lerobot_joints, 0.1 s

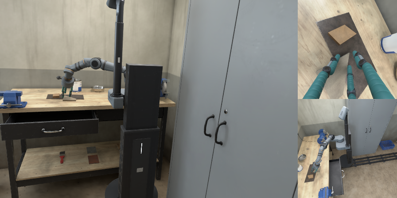R joints 1 -67 71 47 -52 56 152, 580 495 36, 54 11 -83, 81 17 56, 51. Torso joints 819. Base. Camera -1421 465 558, 90 -35 -26, -34 -94 8
{"j1.pos": 0.8, "j2.pos": -67.2, "j3.pos": 70.8, "j4.pos": 46.6, "j5.pos": -52.4, "j6.pos": 56.1, "j7.pos": 151.5, "grip.pos": 40, "t1.pos": 818.8, "forward.pos": 0.0, "left.pos": 0.0, "turn_left.pos": 0.0}

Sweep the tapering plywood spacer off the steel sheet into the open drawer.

{"j1.pos": 0.4, "j2.pos": -70.7, "j3.pos": 69.8, "j4.pos": 48.3, "j5.pos": -52.0, "j6.pos": 59.4, "j7.pos": 153.8, "grip.pos": 40, "t1.pos": 818.8, "forward.pos": -0.1, "left.pos": 0.0, "turn_left.pos": 0.0}
